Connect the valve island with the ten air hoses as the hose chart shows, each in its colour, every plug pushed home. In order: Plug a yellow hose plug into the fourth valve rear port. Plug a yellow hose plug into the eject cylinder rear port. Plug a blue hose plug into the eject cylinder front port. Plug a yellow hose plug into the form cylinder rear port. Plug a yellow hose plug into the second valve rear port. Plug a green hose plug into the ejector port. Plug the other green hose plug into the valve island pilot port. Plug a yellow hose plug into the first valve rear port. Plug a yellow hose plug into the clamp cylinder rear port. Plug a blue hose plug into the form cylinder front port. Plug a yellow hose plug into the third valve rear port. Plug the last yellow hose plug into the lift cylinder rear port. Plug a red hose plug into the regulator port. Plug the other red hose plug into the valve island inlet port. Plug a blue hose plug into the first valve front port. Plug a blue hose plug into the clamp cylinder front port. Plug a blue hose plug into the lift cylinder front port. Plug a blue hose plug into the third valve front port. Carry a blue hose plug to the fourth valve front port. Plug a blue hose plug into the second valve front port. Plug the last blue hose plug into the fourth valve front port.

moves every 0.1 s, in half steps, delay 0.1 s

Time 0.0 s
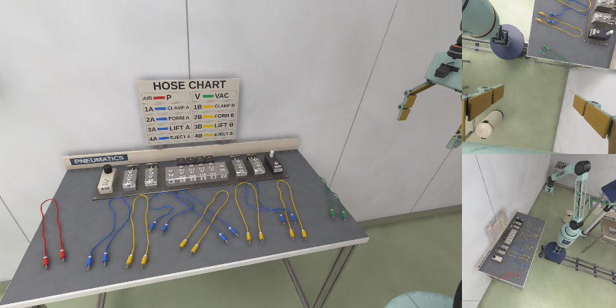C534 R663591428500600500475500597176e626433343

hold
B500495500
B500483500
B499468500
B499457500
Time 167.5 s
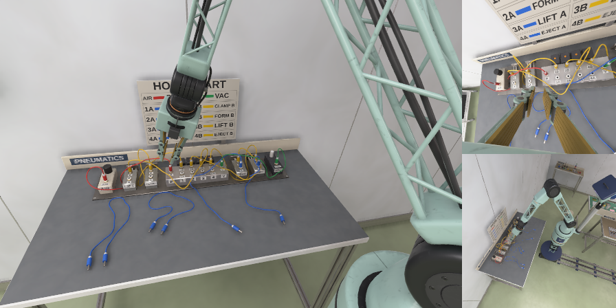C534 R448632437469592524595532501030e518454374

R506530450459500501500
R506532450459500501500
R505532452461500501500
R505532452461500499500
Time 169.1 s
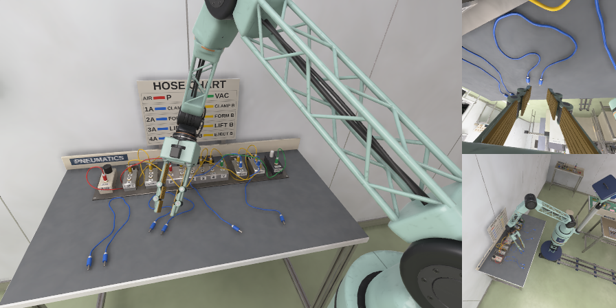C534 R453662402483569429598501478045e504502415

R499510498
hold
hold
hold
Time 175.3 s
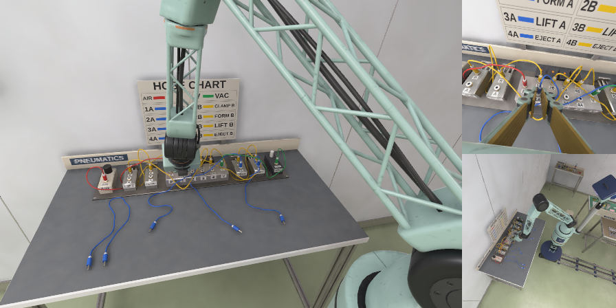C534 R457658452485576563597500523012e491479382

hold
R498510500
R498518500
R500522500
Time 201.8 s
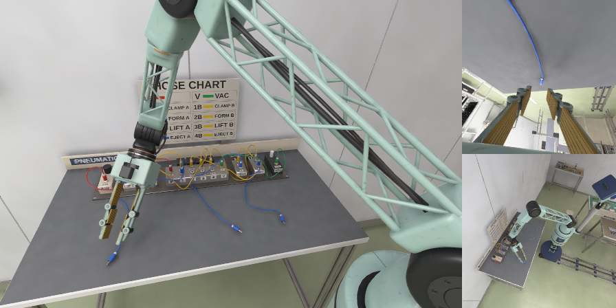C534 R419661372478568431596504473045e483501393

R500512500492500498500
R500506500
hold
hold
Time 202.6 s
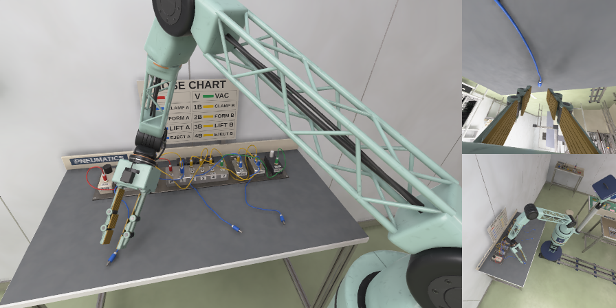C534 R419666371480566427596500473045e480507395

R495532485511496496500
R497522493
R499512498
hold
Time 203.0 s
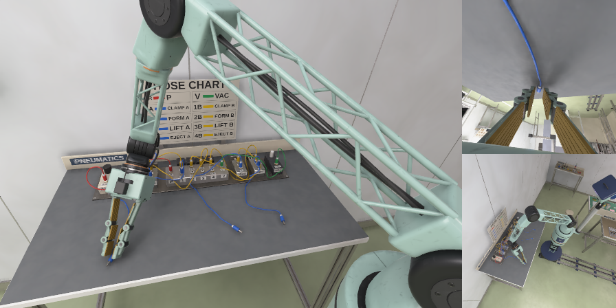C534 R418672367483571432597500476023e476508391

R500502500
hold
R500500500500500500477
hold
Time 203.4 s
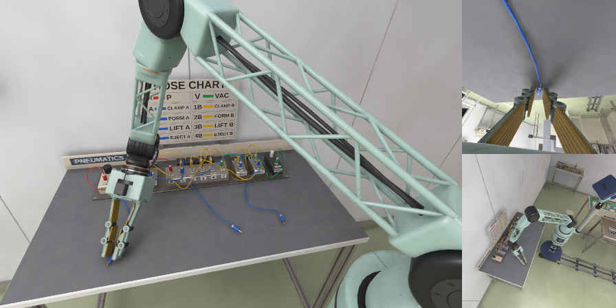C534 R418673367483571432597500476023e476508391

R500502500
R500502500
hold
hold
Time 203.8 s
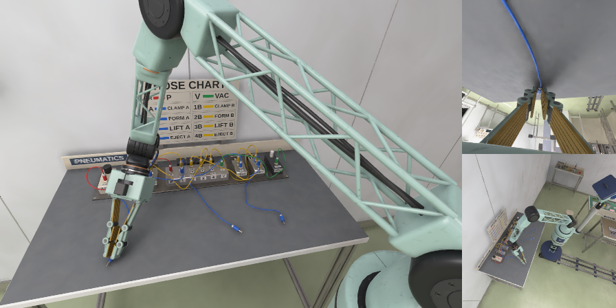C534 R418673367483571432597500476012e476508391

R500482500508500502500
R501462502513498505500
R505438505523494507500
R507428512531492507500
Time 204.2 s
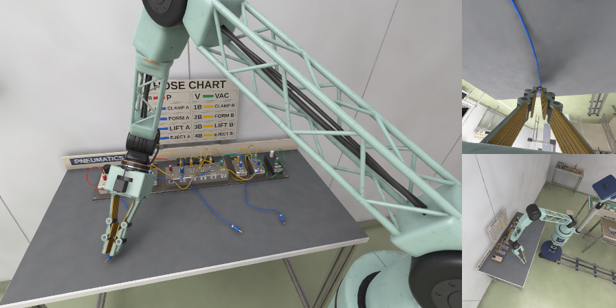C534 R418667367481575436597505477012e478502389

R514422520535492508500
R521424532535492508500
R530434546536494506500
R540444559536496504500
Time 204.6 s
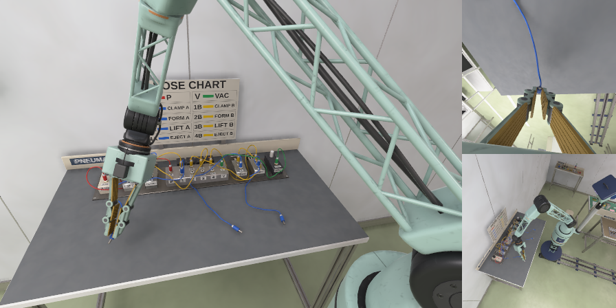C534 R422651373476586456597518484012e488479377

R549458571538498503500
R553470580538500503500
R558480586539500501500
R561486588540500497500
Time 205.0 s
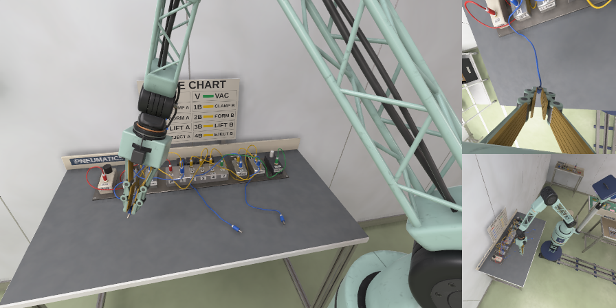C534 R432643389471594480596527491012e502463371

R559488588540500495500
R559490588540500495500
R562490586540500495500
R564492587538500495500
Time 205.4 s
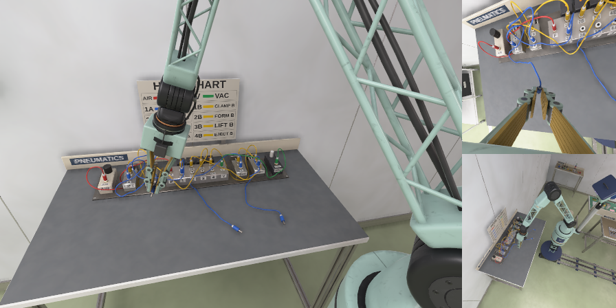C534 R445640409471596505596529499012e511455369

R564492585539500493500
R568498586539498493500
R568500586539498493500
R568500586539500493500
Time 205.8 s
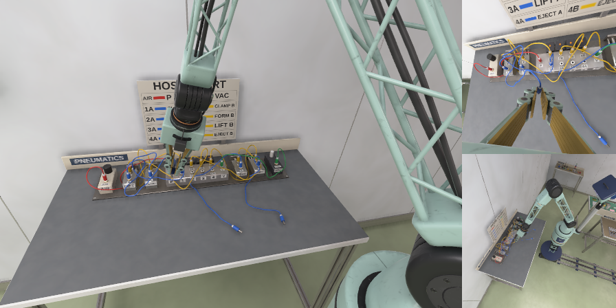C534 R458636428474592529597525508012e517452369

R568502586538500488500
R562504586536500488500
R558526584532500485500
R552546576530498485500
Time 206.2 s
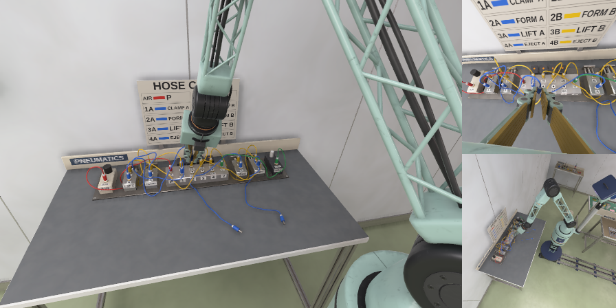C534 R472636447478584550597516516012e519454375

R536566556526496484500
R523572532523494483500
R509558512515496487500
R503540503510498492500
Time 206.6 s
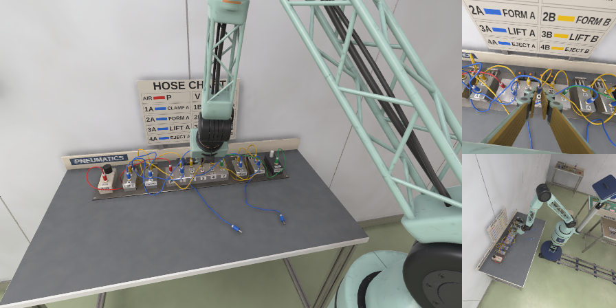C534 R479650457484577562598503522012e510467387

R502522500
R498512500500498498500
R500506500
R500502500498500500500
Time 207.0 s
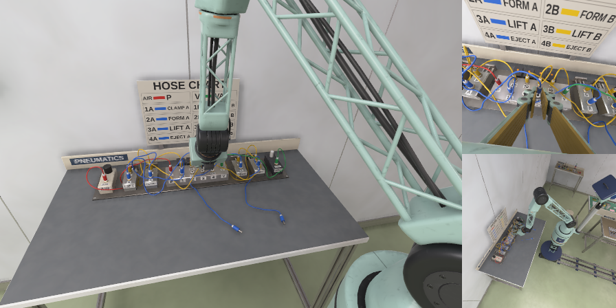C534 R479654458485576564597499523012e505474390

hold
hold
R500508500
R500516500
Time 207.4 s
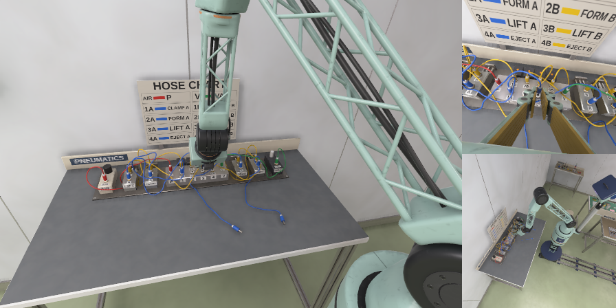C534 R479654458485576563597500523012e505474390

R498520500502500500500
R500518498
R500510498
hold
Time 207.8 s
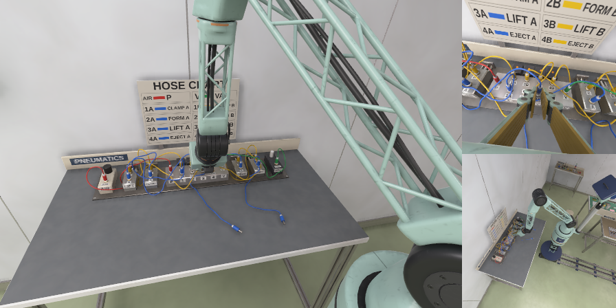C534 R479658457485575564597500523012e503477392

hold
R500510500
R500518500
R500522500
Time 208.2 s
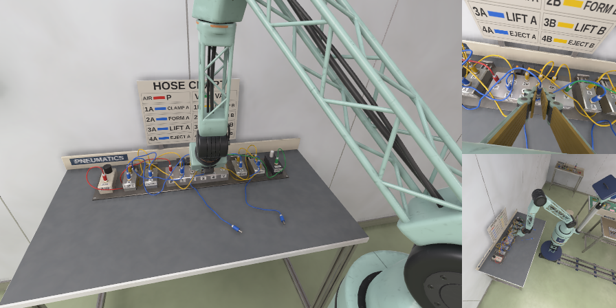C534 R479659457485575564597500523012e502478392

R500520498
R500518500
hold
R500504500
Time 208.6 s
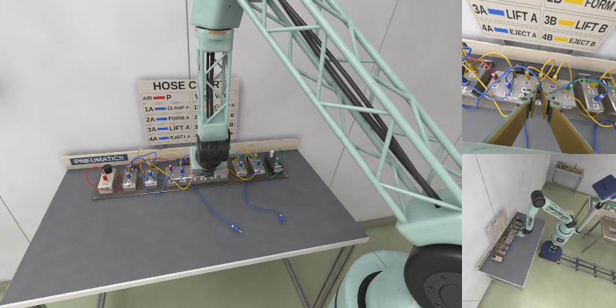C534 R479661457485574565597500523012e500481393

R500500500
R500498500
hold
hold
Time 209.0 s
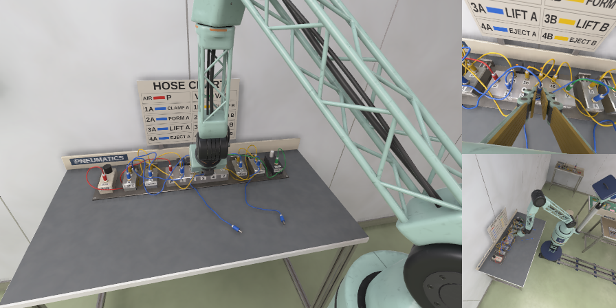C534 R479661457485576564597500523012e501480393

R500498500500500500514
R500498500500500500510
hold
hold
hold
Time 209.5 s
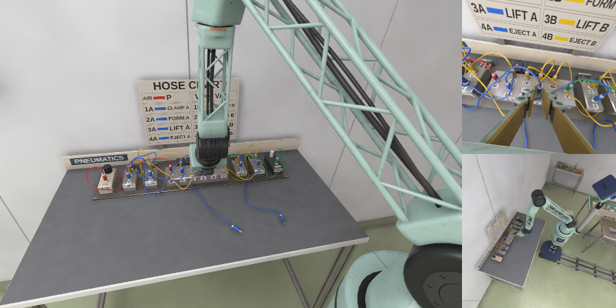C534 R479660457485576564597500523022e502479393

hold
R502492492498500500500
R505474477496498501500
R508450467491496504500
R507428469482496506500
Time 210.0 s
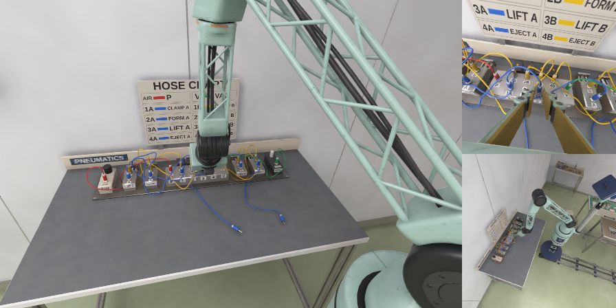C534 R479658455485576563597500523022e503476391

R506416473478496507500
R507408477476496507500
R515408481474496506500
R543432473470498503500
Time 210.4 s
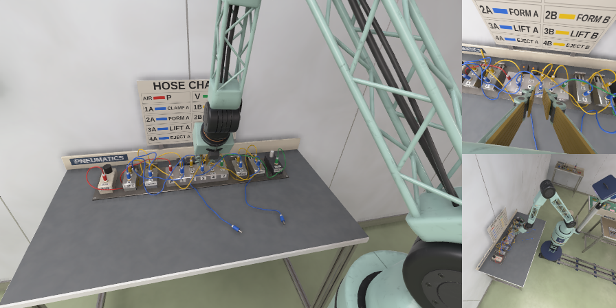C534 R481640449480583552596508526022e520457381

R574466466466500498500
R586502465463502493500
R590524466459502490523
R588532465459504490500
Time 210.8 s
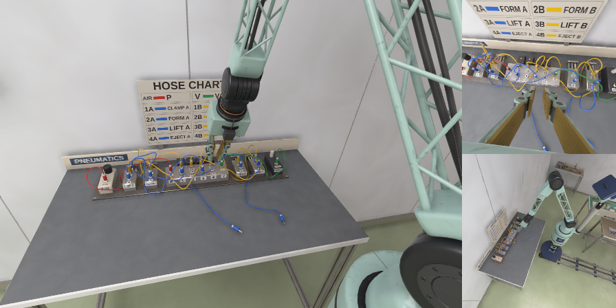C534 R494632442481593532597512523022e538445377

R592536466459504490500
R590534466459504490500
R586532467460504488500
R583530468460504488500
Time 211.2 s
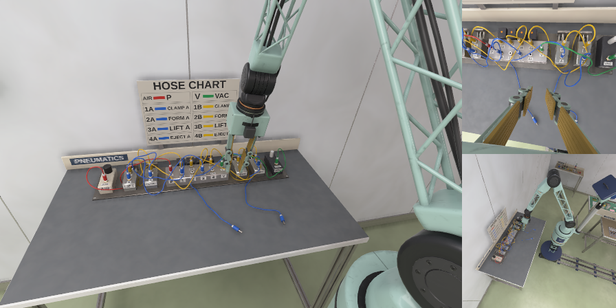C534 R513638435487599505598512517044e547448386

R581530470460504488500
R579530469460504488500
R577528469460502488500
R575526470460502488500
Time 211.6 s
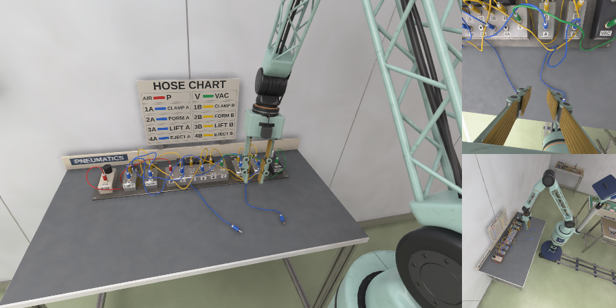C534 R531645428493597477599509511045e554456401

R574528472460502488500
R570532473460502488500
R566536474459502490500
R555546478459498490500
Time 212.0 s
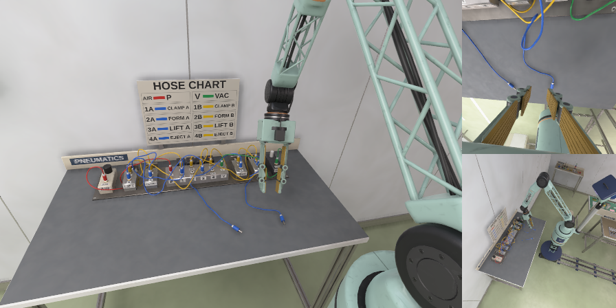C534 R547650422499587450600505507045e560469417

R545554482461496491500
R527552490469496491500
R515542495477494493500
R505528495485494494500
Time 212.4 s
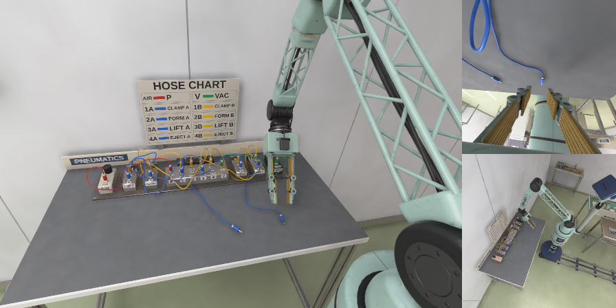C534 R556660418504570429600502507045e562491435

R500518498493496496500
hold
R500502500
hold
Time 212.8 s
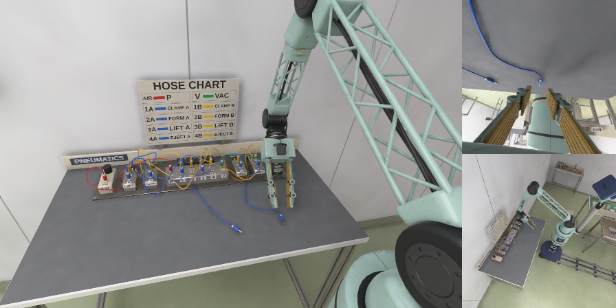C534 R557664417508564424600500510045e560500440

hold
R501516488500498500478
R504532476500496502500
R503536478500496500500
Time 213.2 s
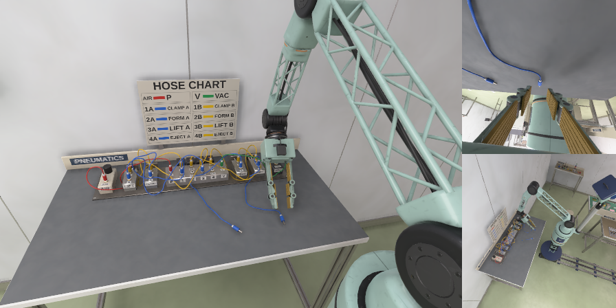C534 R557666417508565424599500511044e560501441

R503530486500498500500
R499522494
R500514498
hold
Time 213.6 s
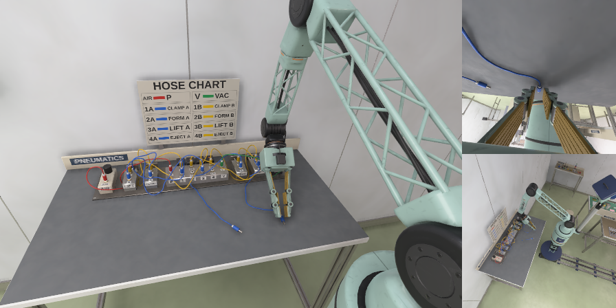C534 R558673413509564423599500512023e558506443

hold
hold
R500500502502498500477
hold
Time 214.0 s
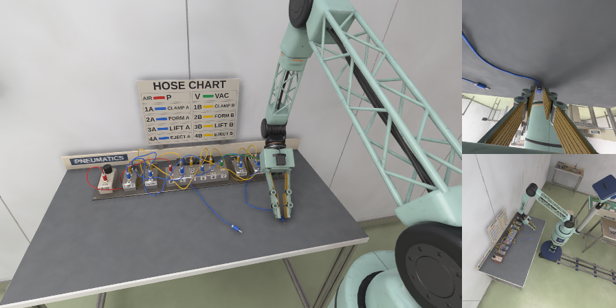C534 R558673413509564424599500512023e558506443

R498502500500500500500
hold
hold
hold
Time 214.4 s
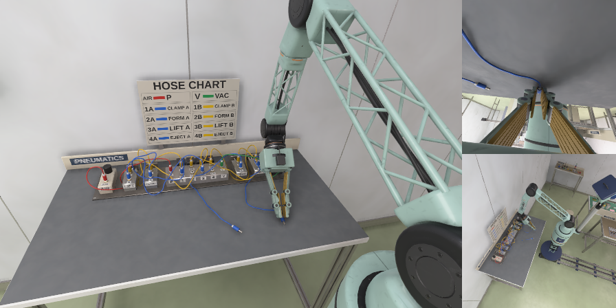C534 R558673413510564424599500513012e558506443

R500484500506502501500
R498464500514504503500
R498448501526506504500
R495442505532508505500
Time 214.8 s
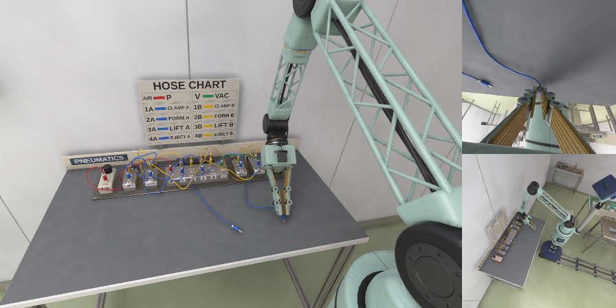C534 R557668413507570429599501511012e559500440

R489436510534508506500
R482436514534506506500
R473440518534502506500
R466446523534502506500
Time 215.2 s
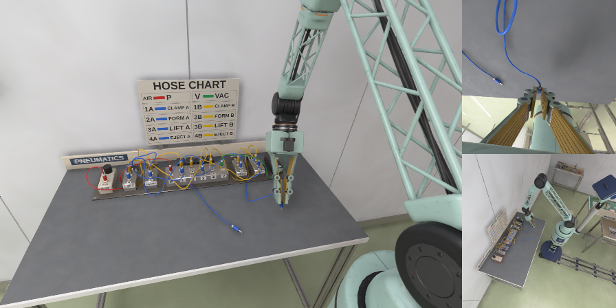C534 R554655416500586449600503507012e563474422

R458452529536500506500
R452458536537498507500
R443468540537498507500
R439476543537498507500
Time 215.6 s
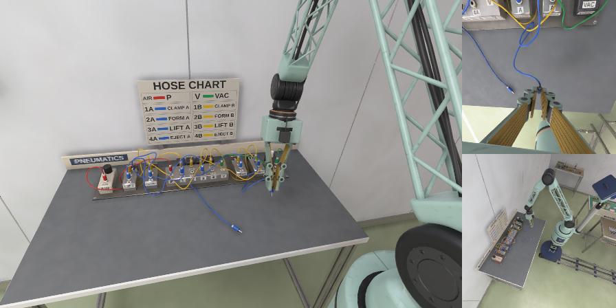C534 R544645422497597474599506509012e561456403

R433480548539498509500
R428484551539496509500
R426486552539496509500
R422486553539498509500
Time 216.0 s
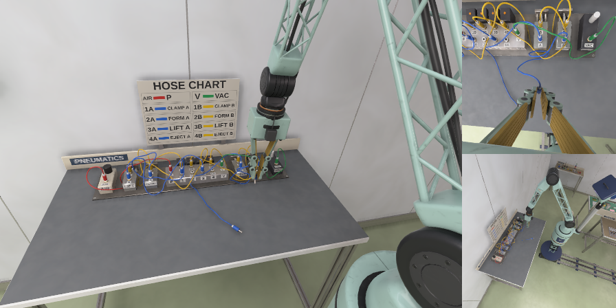C534 R529641433492600502599508513012e555448391

R424484554541496508500
R421482555541496508500
R414482560541498508500
R408486560539496507500
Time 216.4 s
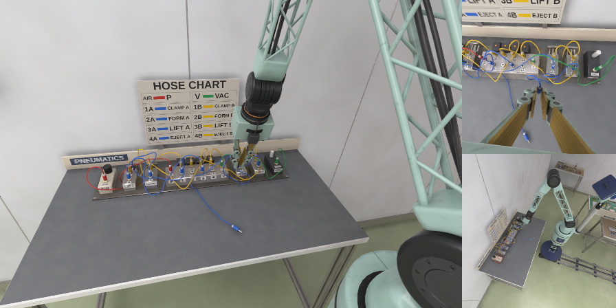C534 R513638445486595530598509518012e546447385

R410506561540496505500
R414528558540496503500
R432552546535498500500
R456572531529498499500
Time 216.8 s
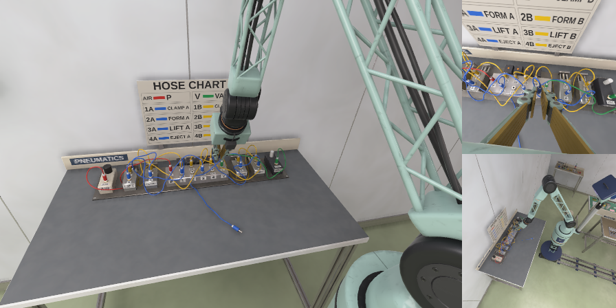C534 R494641457484583553597505522012e530455386

R478566515521498497500
R493548504513500497500
R500528498507500497500
R502516500
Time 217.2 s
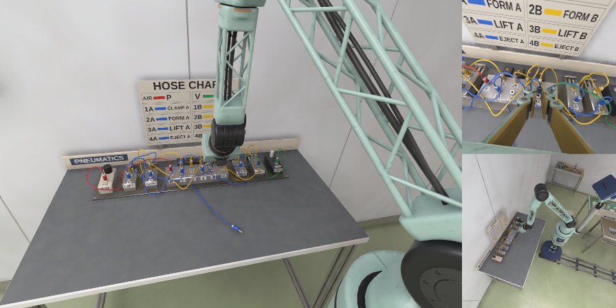C534 R489652460485576563597500523012e513470394

R500510500
hold
hold
R495506511
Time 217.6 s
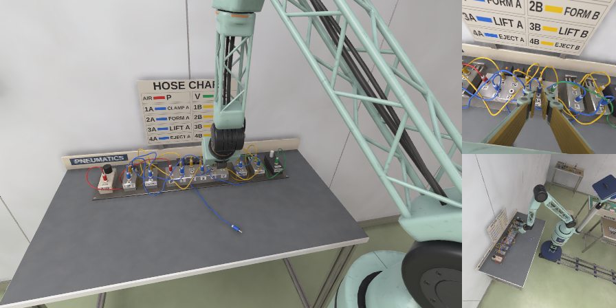C534 R489654460485576564597500523012e511473395

R492508519
R492512515
R497510503
R500506498
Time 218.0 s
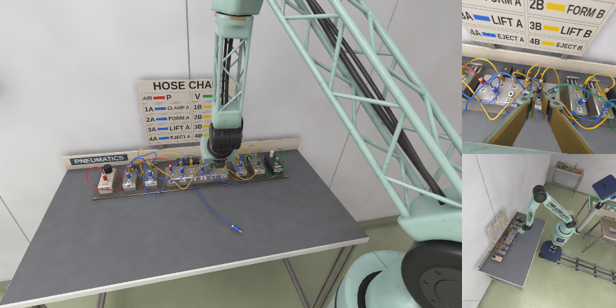C534 R488656462485576563597500523012e511474396

R503502495
R513500480
R519502470
R520506468
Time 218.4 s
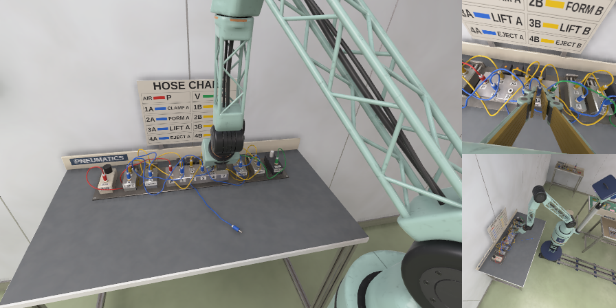C534 R490656460485576563597500523012e511475397

R519512474
R516508477
R513502480
R506494491
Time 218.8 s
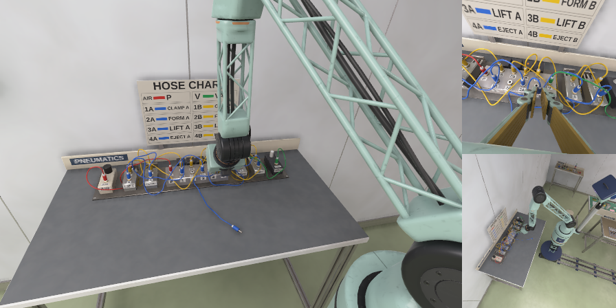C534 R494658454485575564597500523012e510476397

R497484505
R487480520
R481486530
R480494532
